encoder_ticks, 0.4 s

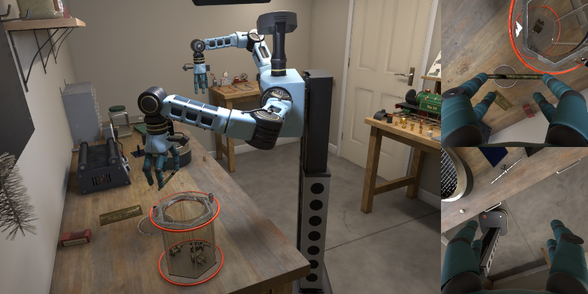R joints -15 133 23 99 -49 87 -68, 438 -333 300, -1 0 -100, 1 -100 0, 112, tips 19 -66 131, 19 66 131, -19 66 131, -19 -66 131. L joints 105 84 -86 84 -90 108 79, 417 530 231, 1 -1 -100, 20 98 -1, 85, tips 19 50 131, 19 -50 131, -19 -40 132, -19 41 132. Torso joints 751. Base. Camera 139 1324 642, 12 -92 -38, -99 -11 -6
1875,3564,2312,3170,1495,3034,1270,112,19,-66,131,19,66,131,-19,66,131,-19,-66,131,3238,3006,1071,3009,1030,3274,2947,85,19,50,131,19,-50,131,-19,-40,132,-19,41,132,751,0,0,2048

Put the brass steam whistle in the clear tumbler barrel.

1874,3564,2312,3169,1495,3034,1270,112,19,-66,131,19,66,131,-19,66,131,-19,-66,131,3229,3088,1093,2911,964,3285,2809,70,19,44,132,19,-40,132,-19,-40,132,-19,41,132,751,0,0,2048
